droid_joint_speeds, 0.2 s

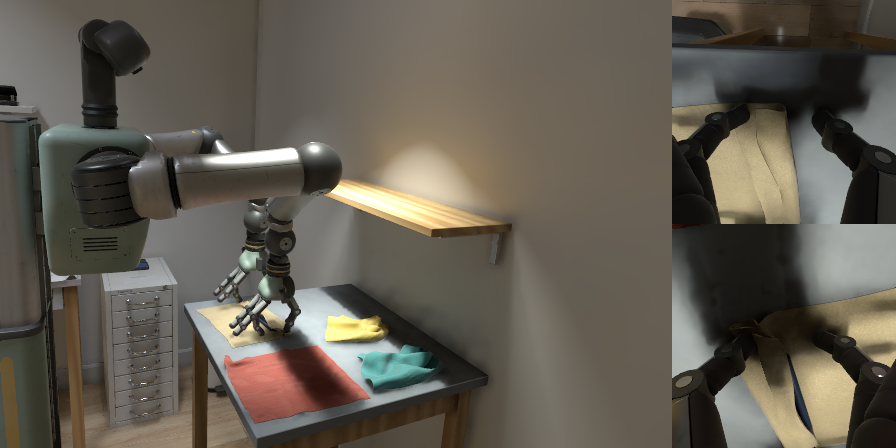R joints 100 8 -117 105 -62 4 4, 434 -5 19, -3 0 -100, -100 -1 3, 50, tips 0 -35 145, 23 103 129, 0 32 147, -23 101 131. L joints 101 43 -122 117 -65 -2 -18, 439 221 18, -2 0 -100, 100 1 -2, 54, tips 0 34 145, 23 -103 129, 0 -37 146, -23 -100 131. Torso joints 698. Base. Camera 72 -1086 560, 42 88 -22, 91 -42 7

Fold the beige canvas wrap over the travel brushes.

[-0.01, 0.00, 0.00, 0.01, 0.00, -0.01, 0.01, 0.64, 0.000, 0.000, 0.000, 0.000, 0.000, 0.000, 0.000, 0.000, 0.000, 0.000, 0.000, 0.000, 0.00, 0.01, 0.00, 0.00, 0.00, 0.00, 0.00, 0.63, 0.000, 0.000, 0.000, 0.000, 0.000, 0.000, 0.000, 0.008, 0.001, 0.000, 0.000, 0.000, 0.000, 0.000, 0.000, 0.00]
